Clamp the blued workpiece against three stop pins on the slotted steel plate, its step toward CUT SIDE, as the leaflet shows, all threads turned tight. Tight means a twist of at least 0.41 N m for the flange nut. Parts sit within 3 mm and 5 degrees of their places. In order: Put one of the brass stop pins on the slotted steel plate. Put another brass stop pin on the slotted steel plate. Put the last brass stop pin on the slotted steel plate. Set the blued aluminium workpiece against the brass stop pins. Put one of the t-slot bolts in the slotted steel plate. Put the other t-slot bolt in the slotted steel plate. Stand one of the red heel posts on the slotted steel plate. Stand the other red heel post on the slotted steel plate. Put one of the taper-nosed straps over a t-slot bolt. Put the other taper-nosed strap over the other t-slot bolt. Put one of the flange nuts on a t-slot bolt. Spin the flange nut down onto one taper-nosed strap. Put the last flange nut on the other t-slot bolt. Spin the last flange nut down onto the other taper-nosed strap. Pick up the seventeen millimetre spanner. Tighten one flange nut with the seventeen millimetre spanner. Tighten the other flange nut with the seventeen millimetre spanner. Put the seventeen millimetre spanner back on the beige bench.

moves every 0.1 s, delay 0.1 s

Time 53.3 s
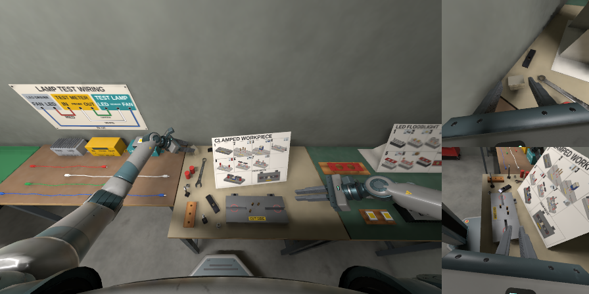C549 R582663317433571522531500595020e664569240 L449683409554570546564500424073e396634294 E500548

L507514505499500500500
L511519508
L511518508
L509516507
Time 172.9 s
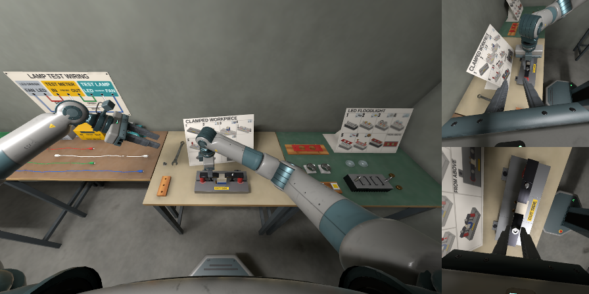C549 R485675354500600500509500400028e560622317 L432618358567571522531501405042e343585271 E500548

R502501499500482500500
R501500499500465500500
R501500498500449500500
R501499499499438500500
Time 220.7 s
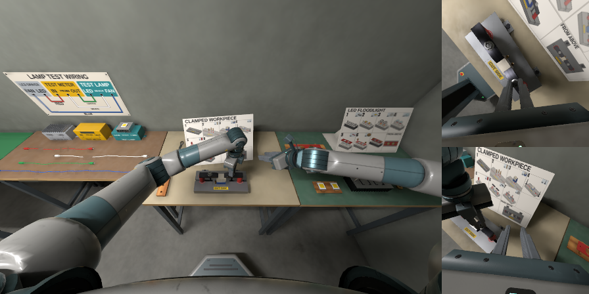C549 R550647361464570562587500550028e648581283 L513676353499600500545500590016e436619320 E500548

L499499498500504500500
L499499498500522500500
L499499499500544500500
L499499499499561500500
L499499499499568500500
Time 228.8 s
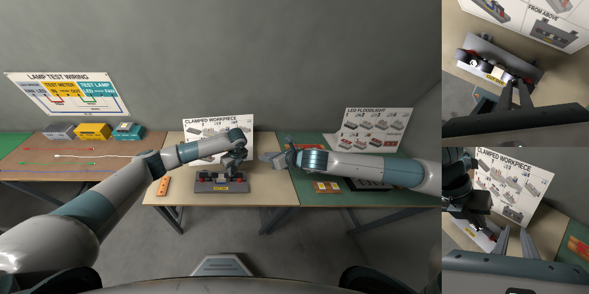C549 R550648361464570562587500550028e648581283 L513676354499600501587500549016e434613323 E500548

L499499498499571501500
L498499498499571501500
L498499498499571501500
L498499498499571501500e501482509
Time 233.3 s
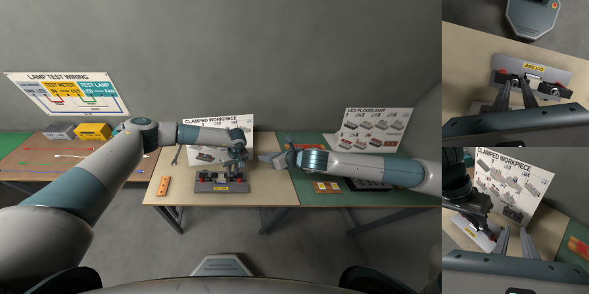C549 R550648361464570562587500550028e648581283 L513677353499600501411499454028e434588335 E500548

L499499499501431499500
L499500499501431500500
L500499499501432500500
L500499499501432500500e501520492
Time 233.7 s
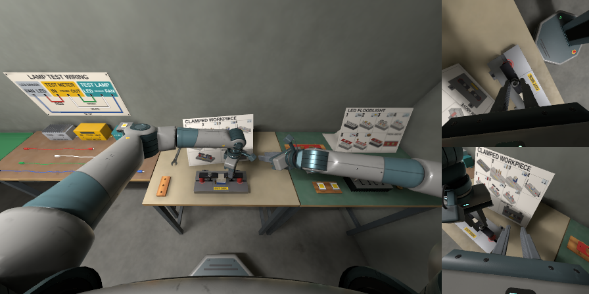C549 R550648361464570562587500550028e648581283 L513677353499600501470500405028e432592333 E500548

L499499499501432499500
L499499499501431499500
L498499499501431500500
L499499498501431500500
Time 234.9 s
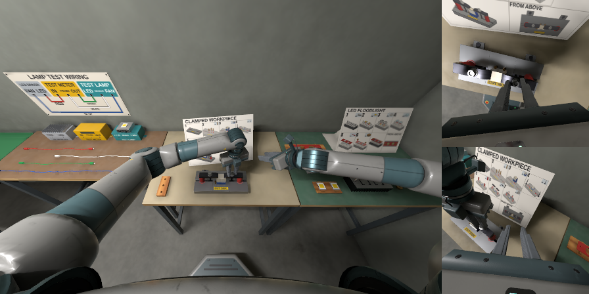C549 R550648361464570562587500550028e648581283 L513677353499600500589501546028e434612324 E500548

L499499499501453500500
L499499499501474500500
hold
hold
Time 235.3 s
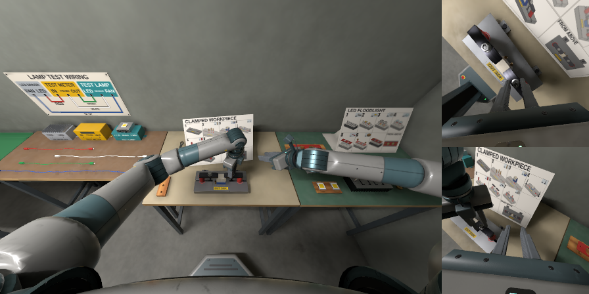C549 R550648361464570562587500550028e648581283 L513677353499600500548500587028e435617321 E500548

hold
L499499499500500500472
hold
hold
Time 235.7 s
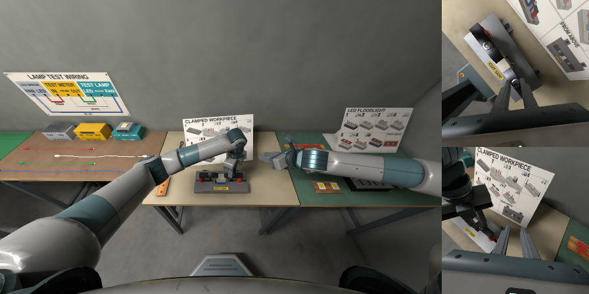C549 R550648361464570562587500550028e648581283 L513677353499600501546500589016e436618320 E500548

hold
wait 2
L499499499500522500500
L499499499500545500500
L499499499499562500500
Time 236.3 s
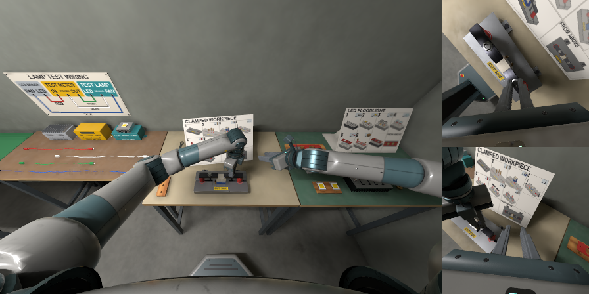C549 R550648361464570562587500550028e648581283 L513677353499600501550500586016e435617321 E500548

L499499498499568500500
L499499498499570500500
L498499498499571501500
L498499498499570501500
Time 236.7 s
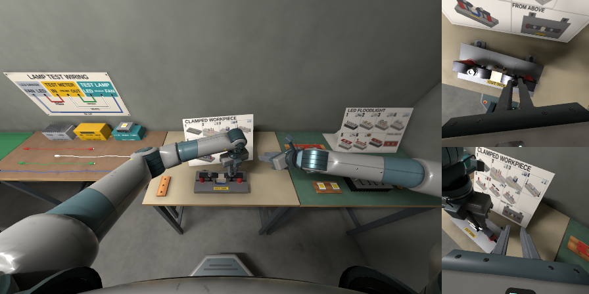C549 R550648361464570562587500550028e648581283 L514677353499600501595500530016e433610325 E500548

L498499498499570501500
L498499498499570501500
L498499498499571501500
L498499498498571501500e502483508
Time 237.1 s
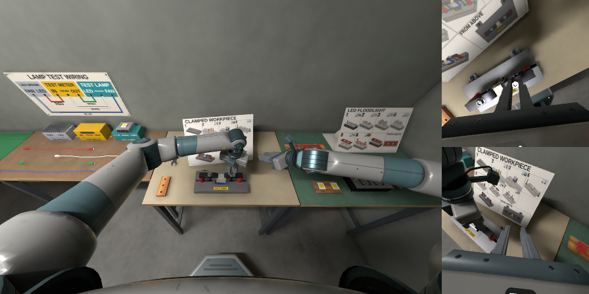C549 R550648361464570562587500550028e648581283 L514677353500600502588501453016e432603329 E500548

L498499499499571501500
L498499499499570501500
L498499499499570501500
L498499499499570501500
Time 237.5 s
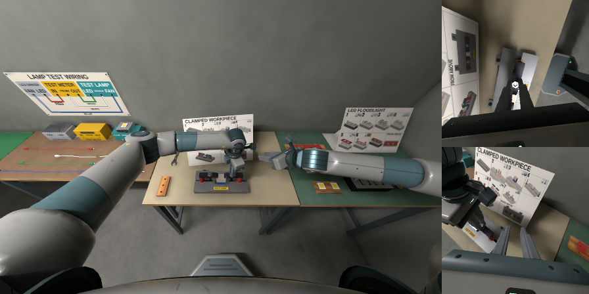C549 R550647361464570562587500550028e648581283 L514677353500600501527501404016e432597332 E500548

L498499499499571501500
L498499499500571501500
L498499499500571501500
L498499499500570501500
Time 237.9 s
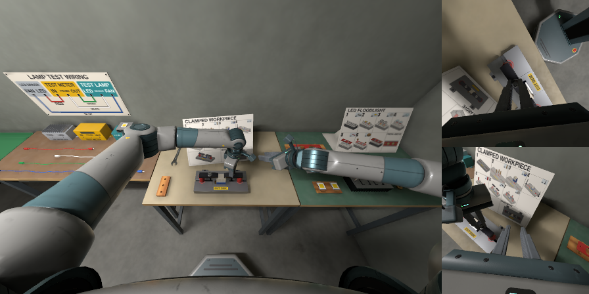C549 R550647361464570562587500550028e648581283 L514677353500600501449501414016e432591334 E500548

L498499499499570502500
L498499499499570502500
L498499499499571501500
L497499499499571501500
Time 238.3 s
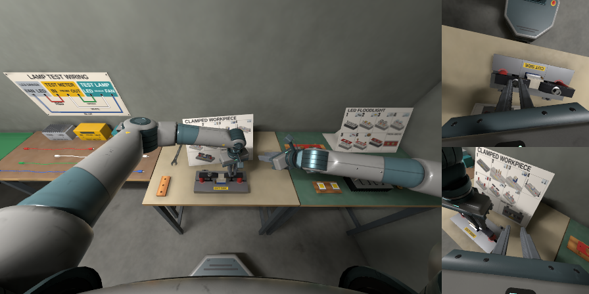C549 R550647361464570562587500550028e648581283 L514677353500600501403500476016e433586335 E500548

L498499499500571501500
L498499499500570501500
L498499499500567501500
L498499499500549501500
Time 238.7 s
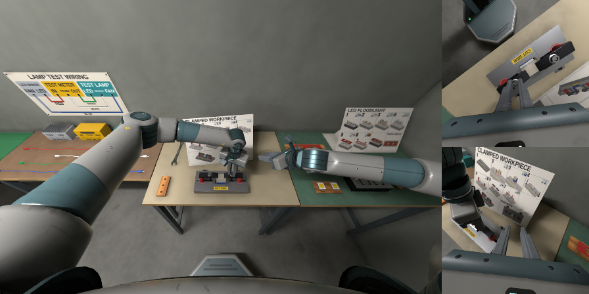C549 R550647361464570562587500550028e648581283 L513677353500600501416500553016e434582337 E500548

hold
L498499499500511501500
hold
hold
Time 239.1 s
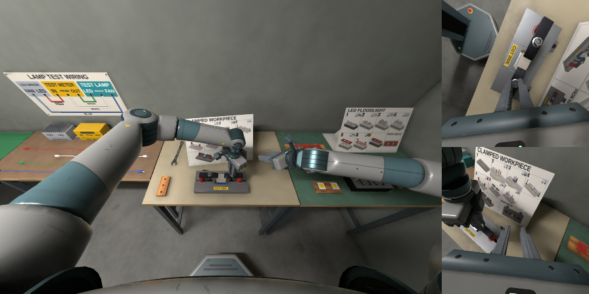C549 R550647361464570562587500550028e648581283 L513677353500600501444500583016e434580337 E500548

hold
L499499499500501501512
hold
hold
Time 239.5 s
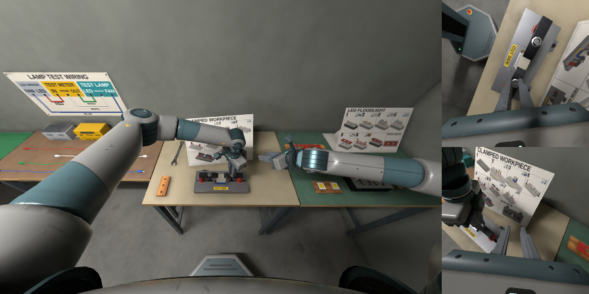C549 R550647361464570562587500550028e648581283 L513677353499600501445499584028e435580337 E500548

hold
L499498499500496500500
L499498499500488500500
L499499499501476500500
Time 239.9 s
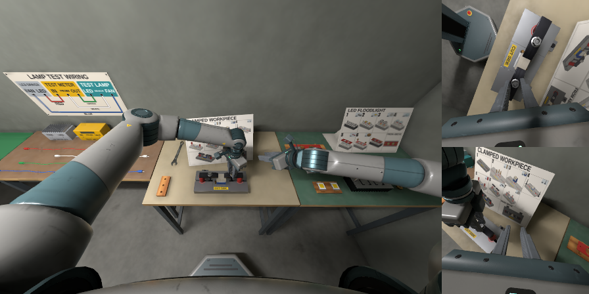C549 R550647361464570562587500550028e648581283 L513677353499600500445499584028e435580337 E500548

L499499499501464499500
L499499499501455499500
L499499499500450499500
L499499499500448500500
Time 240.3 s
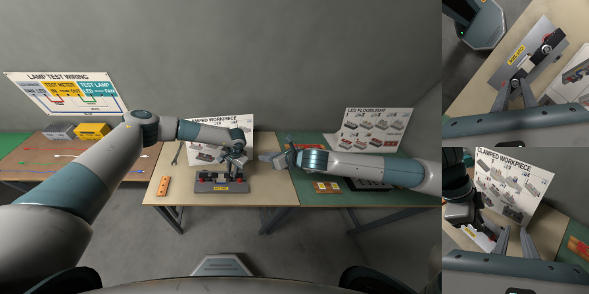C549 R550647361464570562587500550028e648581283 L513676353499600501420499560028e435581337 E500548

L499499499501447500500
L499499499501456500500
L499500498501472500500
L499499499500487499500
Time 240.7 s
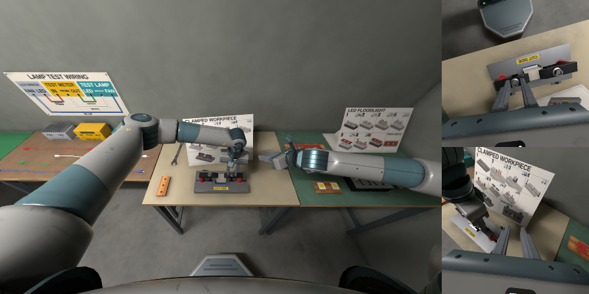C549 R550647361464570562587500550028e648581283 L513676353499600501400499506028e434584336 E500548

hold
hold
L499499499500500500500
L499499499500500500472
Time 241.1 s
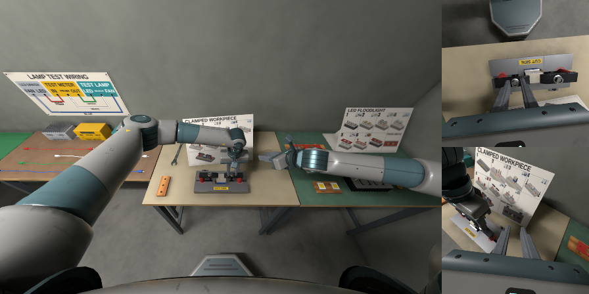C549 R550647361464570562587500550028e648581283 L513676353499600500400499495028e434585336 E500548

hold
hold
hold
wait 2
L498499499500513500500
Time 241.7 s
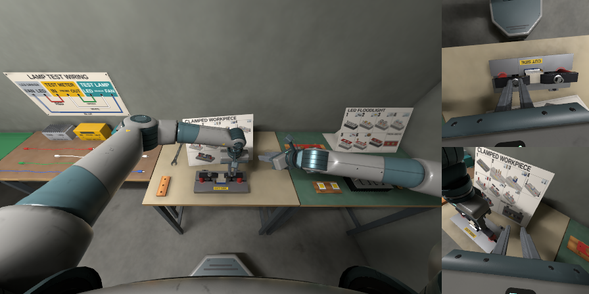C549 R550647361464570562587500550028e648581283 L514676353500600500400500495016e434585336 E500548

L498499499500527501500
L498499499500538501500
L498499499500539501500
L498499499500529501500
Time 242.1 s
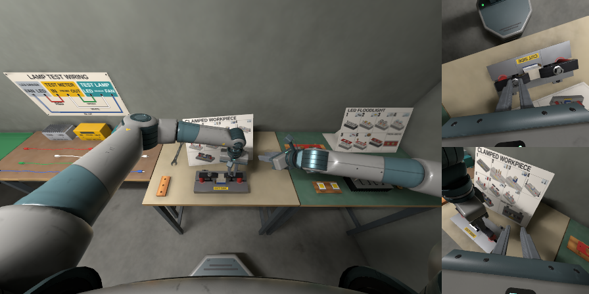C549 R550647361464570562587500550028e648581283 L514677354500600500402500522016e434584336 E500548

L498499499500517501500
hold
hold
hold
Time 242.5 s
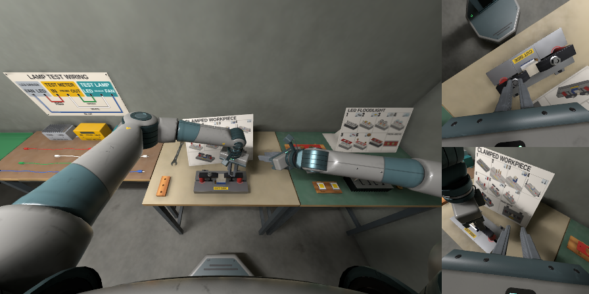C549 R550647361464570562587500550028e648581283 L514677353499600500408499539016e434583336 E500548

hold
L498499499500502500512
hold
hold
hold
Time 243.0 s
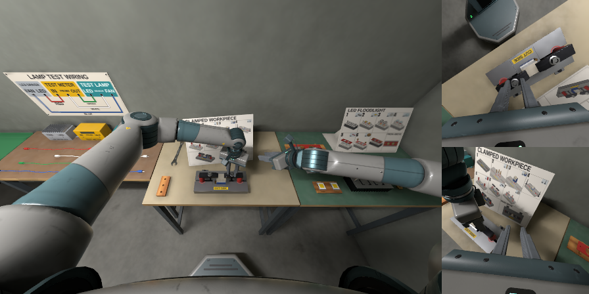C549 R550647361464570562587500550028e648581283 L513677353499600500409499540028e434583336 E500548

hold
hold
hold
L499488498
